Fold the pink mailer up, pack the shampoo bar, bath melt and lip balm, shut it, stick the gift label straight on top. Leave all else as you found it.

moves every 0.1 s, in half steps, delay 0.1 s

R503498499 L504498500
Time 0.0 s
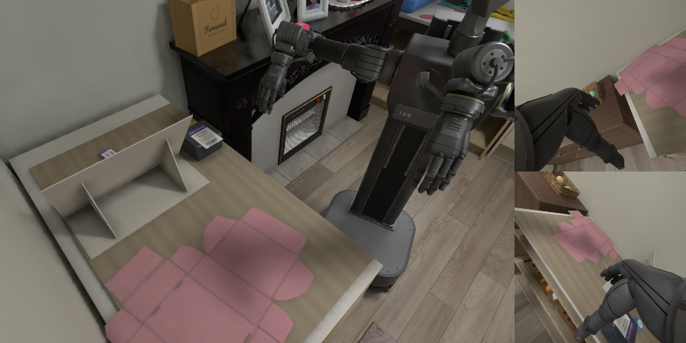C547 R518644456500600500449500414081t513490603i518589604m503590605r489590602l476588586e554634538 L581609351500600500551500586081t513510603i518411604m503410605r489410602l476412586e670562372

R503504485500498500500t500506501i500494501m500494500r500494500l500496502
R502512463500492500500t500511501i500489501m500488500r500488500l500491504
R503524433500486500500t500511501i500487501m500488500r500488500e450500463
R501534406500480500500t500512500i500489500m500488500r500489500e430504443 L502500501
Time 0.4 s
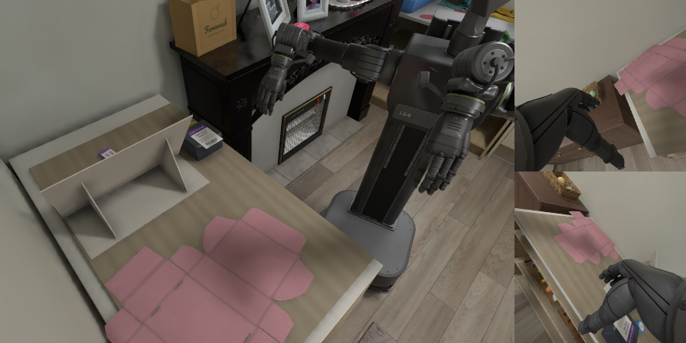C547 R518646450501600500453500412064t513500605i518577606m503578605r490578602l476580589e550633536 L581609351500600500550500586081t513510603i518411604m503410605r489410602l476412586e670562372

R502540387499476502500t500506500i500498500m500499500r500495500l501496502e419502426
R502544375499474502500t501517500i500493500m500496500r500496500l501495502e416494420
R502546372499472502500t500502500i500501500m500499500e421480420
R503546371499472502500t500511500i500494500m500495500l500497501e422460414
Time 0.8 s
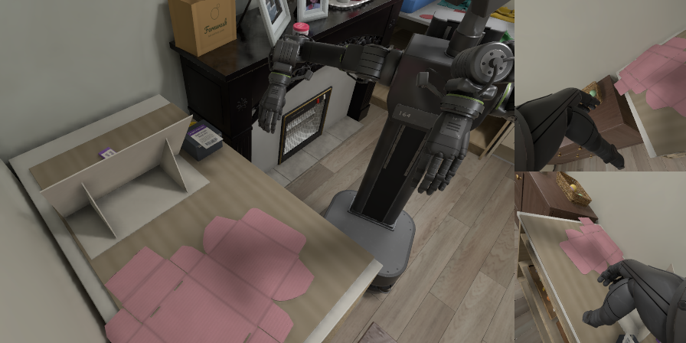C547 R517652434501600501464501407048t513512605i518571606m503574605r490573602l477575591e538632525 L581609351500600500551500586081t513510603i518411604m503410605r489410602l476412586e670562372

R503546371499472502500t499495500i500501500m500498500e427444410 L504498500
R503546371499474502500
R502546372499474502500
R502546375497474501500
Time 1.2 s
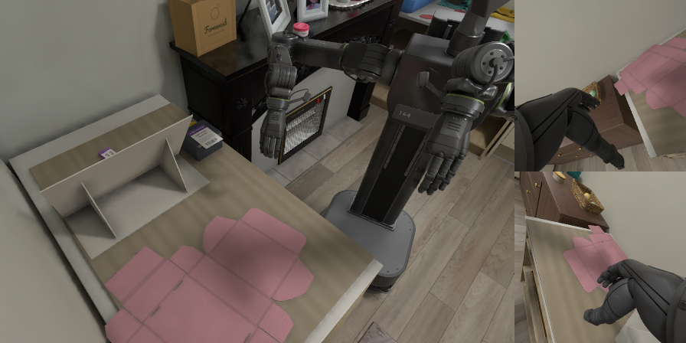C547 R517659414501600501478501402051t512508605i518572606m503572605r490573602l477574592e526622511 L581609351500600500550500586081t513510603i518411604m503410605r489410602l476412586e670562372

R502542387496476502500
R501534406496480502500
R501524432496486502500
R502512461
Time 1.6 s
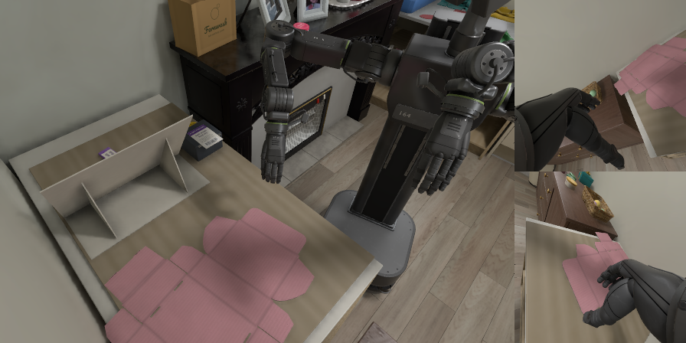C547 R517665398500600501489501401052t512507605i518572606m503572605r490573602l477574592e521609495 L581609351500600500551500586081t513510603i518411604m503410605r489410602l476412586e670562372

hold
hold
hold
hold
hold
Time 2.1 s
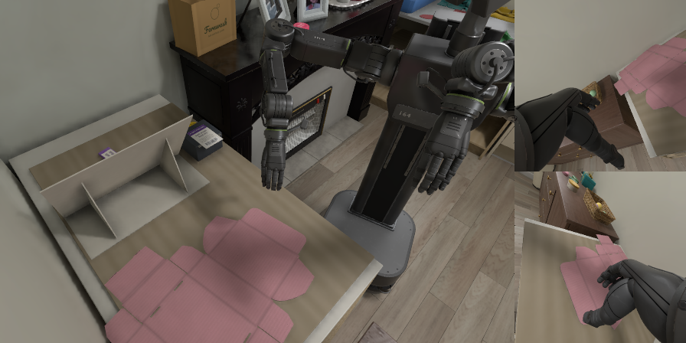C547 R517666396500600500491500400052t512507605i518572606m503572605r490573602l477574592e520608493 L581609351500600500551500586081t513510603i518411604m503410605r489410602l476412586e670562372

hold
hold
R503496502
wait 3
R504498500
R504494500e500488496 L503494502
R504482500e500476496 L503482502e498486499
R503464502e500460496 L504464500e498468499
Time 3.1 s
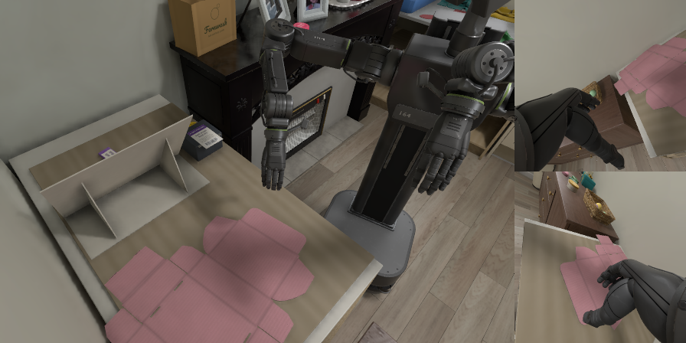C547 R517665396500600500491500400052t512507605i518572606m503572605r490573602l477574592e521607493 L581608351500600500551500586081t513510603i518411604m503410605r489410602l476412586e670562372

R503446502e499448497 L504446500e498452499
R503430502e499438497 L504432500e497442501
R503426499e499436497 L503430502e497440501
R503428499e499436497 L503430502e497440501
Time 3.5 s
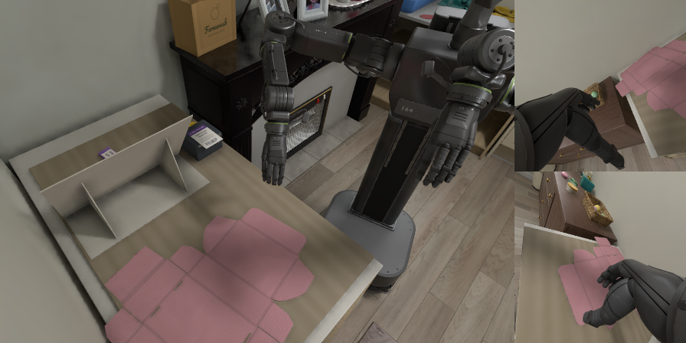C547 R517658396500600500491500400052t512507605i518572606m503572605r490573602l477574592e521599493 L581601351500600500550500586081t513510603i518411604m503410605r489410602l476412586e670554372

R503434499e500438496 L502434501e497442501
R502438501e499440497 L503438499e498444499
R503442502e499440497 L503442499e498444499
R503444502e499440497 L504444500e498444499
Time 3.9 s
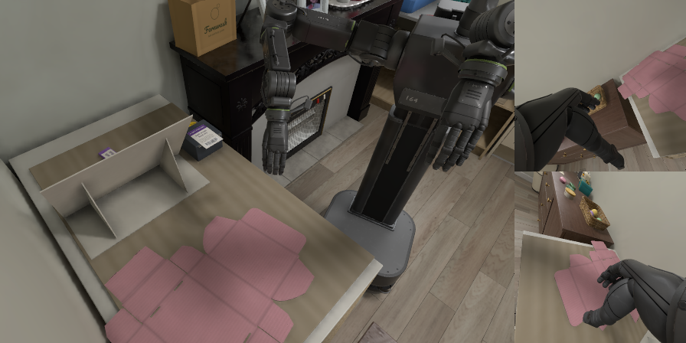C547 R517647396500600500491500400052t512507605i518572606m503572605r490573602l477574592e521590493 L581590351500600500551500586081t513510603i518411604m503410605r489410602l476412586e670545372

R503452502e499442494 L503452502e497444498
R503466502e499454494 L503466502e498456496
Re499472494
hold
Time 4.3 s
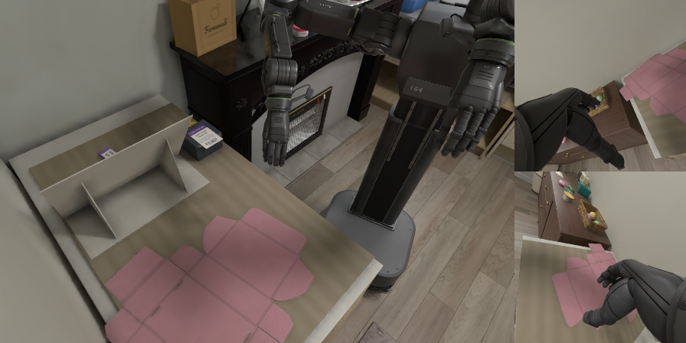C547 R517641396500600500491500400052t512507605i518572606m503572605r490573602l477574592e521582493 L581584351500600500551500586081t513510603i518411604m503410605r489410602l476412586e670537372

hold
R503496499
hold
hold
hold
